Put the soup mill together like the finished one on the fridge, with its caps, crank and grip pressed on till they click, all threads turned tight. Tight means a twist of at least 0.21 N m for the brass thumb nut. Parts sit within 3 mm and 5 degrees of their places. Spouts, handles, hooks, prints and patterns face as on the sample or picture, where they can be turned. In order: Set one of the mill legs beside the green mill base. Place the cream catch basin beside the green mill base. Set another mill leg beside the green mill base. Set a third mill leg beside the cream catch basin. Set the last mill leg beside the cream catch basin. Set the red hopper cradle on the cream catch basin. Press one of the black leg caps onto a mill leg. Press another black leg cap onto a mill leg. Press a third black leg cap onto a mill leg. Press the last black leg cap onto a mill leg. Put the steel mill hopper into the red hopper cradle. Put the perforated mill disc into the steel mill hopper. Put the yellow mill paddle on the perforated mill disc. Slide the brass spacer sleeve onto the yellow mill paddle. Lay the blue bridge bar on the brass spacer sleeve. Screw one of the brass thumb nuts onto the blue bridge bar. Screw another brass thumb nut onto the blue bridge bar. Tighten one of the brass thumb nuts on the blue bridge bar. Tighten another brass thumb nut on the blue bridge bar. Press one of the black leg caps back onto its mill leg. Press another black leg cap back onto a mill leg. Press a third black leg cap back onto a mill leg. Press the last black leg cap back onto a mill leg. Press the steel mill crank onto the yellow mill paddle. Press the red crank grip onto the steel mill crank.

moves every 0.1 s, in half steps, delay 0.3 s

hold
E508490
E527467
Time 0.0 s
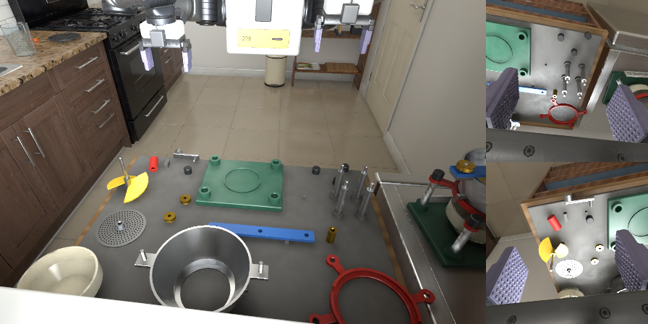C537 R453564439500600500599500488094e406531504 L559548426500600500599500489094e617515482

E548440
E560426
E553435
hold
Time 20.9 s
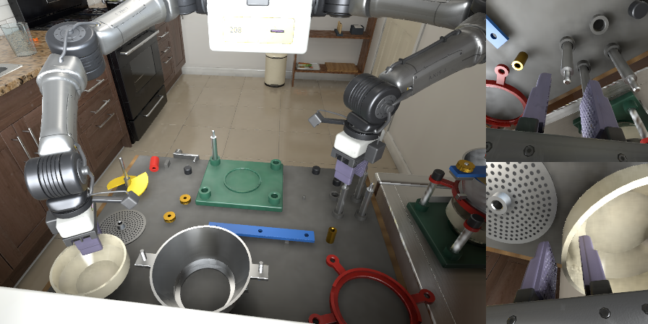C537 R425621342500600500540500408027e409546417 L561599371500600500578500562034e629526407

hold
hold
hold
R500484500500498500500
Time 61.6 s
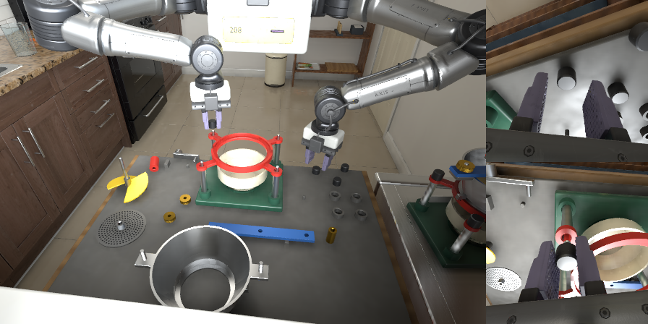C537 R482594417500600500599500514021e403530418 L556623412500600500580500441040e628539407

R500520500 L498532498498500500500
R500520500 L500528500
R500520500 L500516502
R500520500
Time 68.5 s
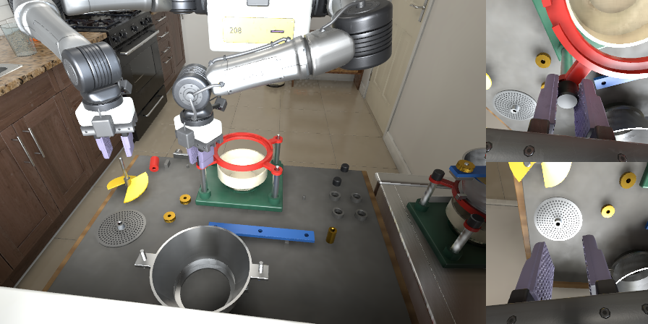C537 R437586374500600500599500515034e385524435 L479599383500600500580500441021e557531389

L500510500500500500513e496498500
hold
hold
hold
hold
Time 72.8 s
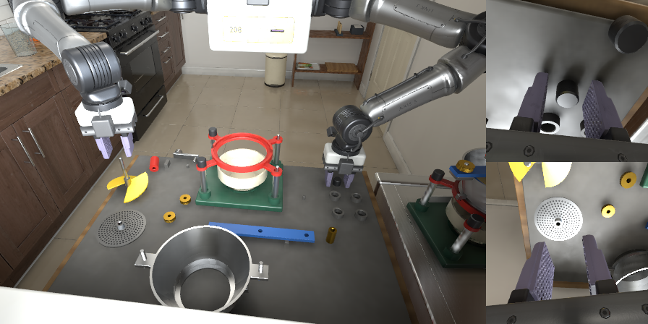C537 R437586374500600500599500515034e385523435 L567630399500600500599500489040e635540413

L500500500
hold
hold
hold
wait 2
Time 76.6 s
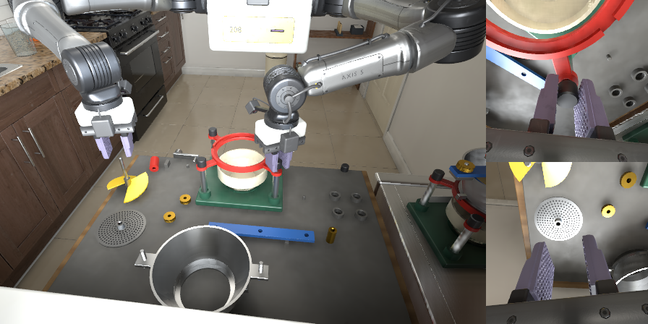C537 R437586374500600500599500515034e385523435 L522599378500600501592500540021e599529392

L502524504
hold
L503514506
L503506506
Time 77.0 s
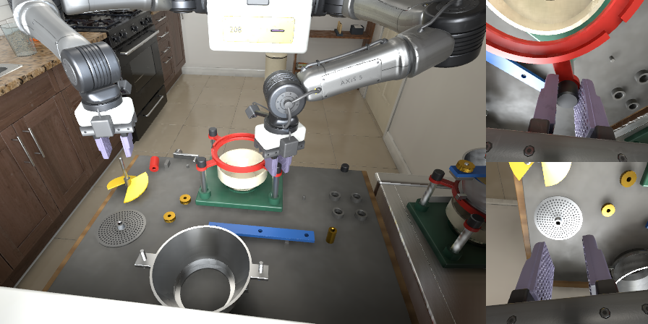C537 R437586374500600500599500515034e385523435 L522601378500600500592500540021e599530392

L500496504
L500490502
L500488500
hold
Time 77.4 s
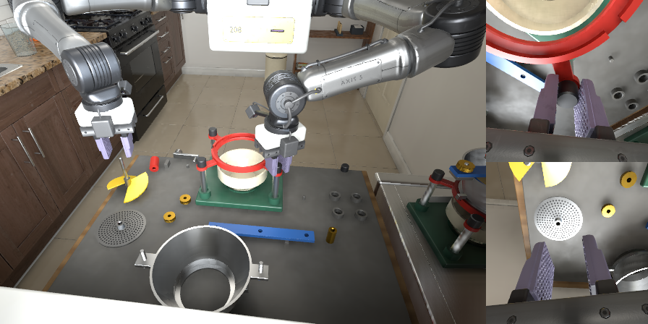C537 R437586374500600500599500515034e385523435 L522601378500600500592500540021e599530392

hold
hold
L502504500
L502508500500500500513
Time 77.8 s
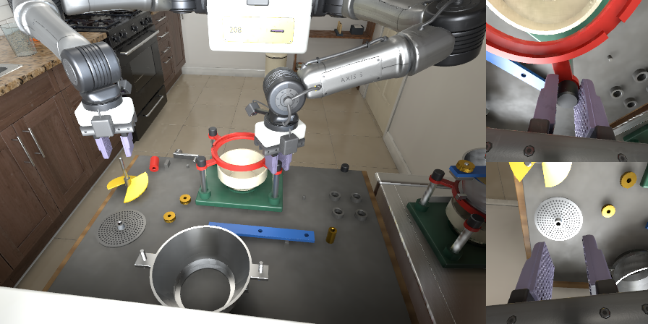C537 R437586374500600500599500515034e385523435 L522599378500600500592500540021e599529392

L500508500
hold
hold
hold
hold
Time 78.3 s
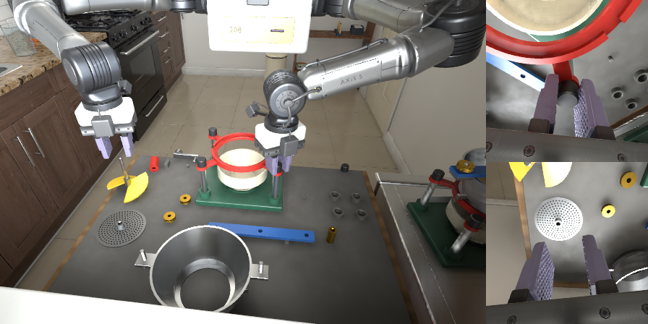C537 R437586374500600500599500515034e385523435 L522601378500600500592500540021e599530392

hold
hold
L500486500
L504470502500500500506e508476501
L517454512e525466507
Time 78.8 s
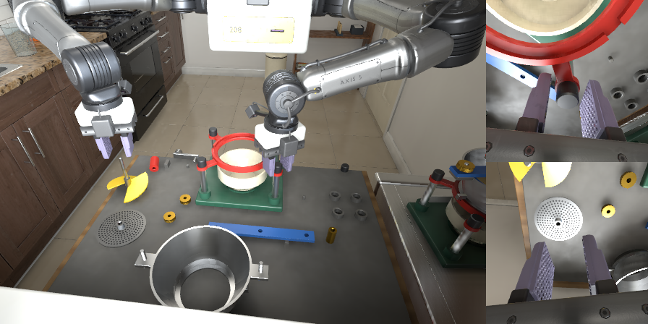C537 R437586374500600500599500515034e385523435 L522601378500600500592500540034e599530392

L537452524e540466514
L559480538
L576516550
L583532557
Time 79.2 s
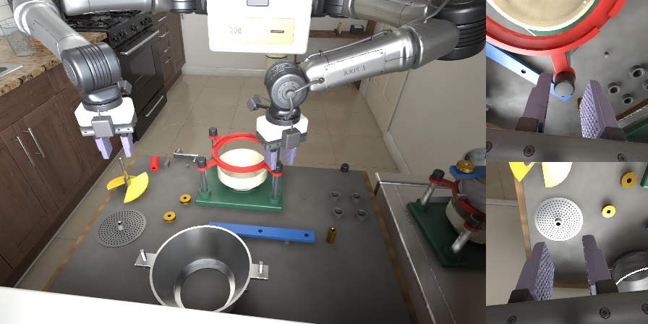C537 R437586374500600500599500515034e385523435 L525593380500600500592500540037e604524393

L585534557
L583534555
L583534555
L583534555e575514558
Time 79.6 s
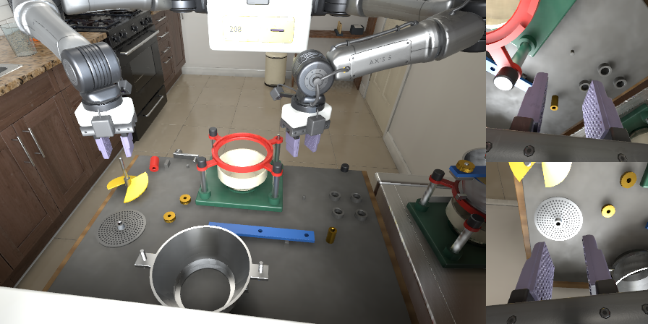C537 R437586374500600500599500515034e385523435 L541596391500600500592500540040e621526401

L585534557e572512564
L583536555e570514571
L576544552
L561562539
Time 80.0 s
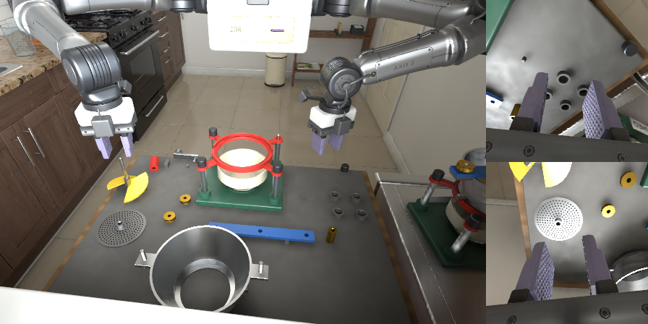C537 R437586374500600500599500515034e385524435 L560603403500600500592500540040e638530414

L544572529
L524560515
L509542505
L502520500
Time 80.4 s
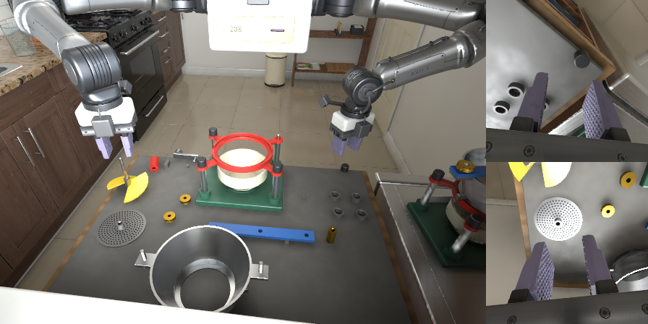C537 R437586374500600500599500515034e385523435 L575615413500600500592500540040e648535427

L500506500
hold
hold
L500514498
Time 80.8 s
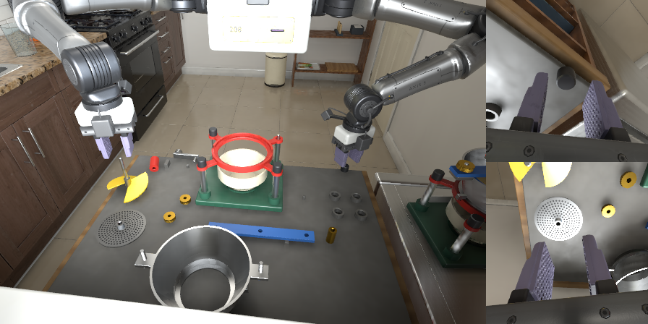C537 R437586374500600500599500515034e385523435 L577623415500600500592500540040e648538427

L500530496
L498532498e490510487
L498526500
L500514500
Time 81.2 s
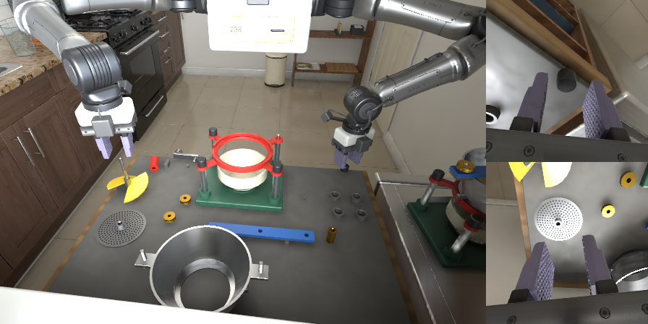C537 R437586374500600500599500515034e385523435 L577626414500600500592500540040e647540426

hold
hold
L500500500500500502460
hold
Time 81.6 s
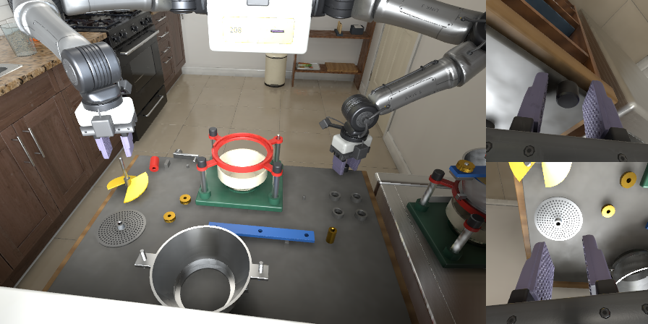C537 R437586374500600500599500515034e385523435 L577629414500600500592500540040e646541425

hold
hold
hold
hold
hold
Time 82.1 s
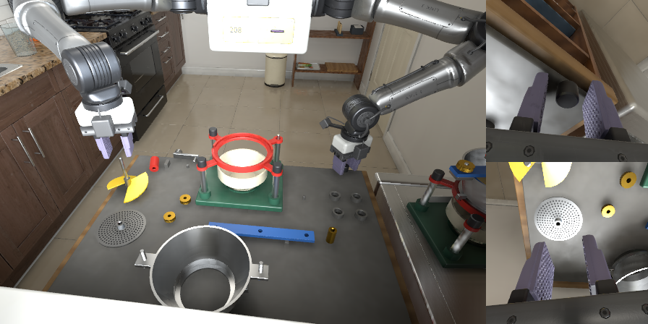C537 R437586374500600500599500515034e385523435 L577629414499600500592500540034e646541425

hold
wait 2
R505504493500506498494 L500486500
R514508482499510494500 L496470498
R527516469497518490500 L484448498
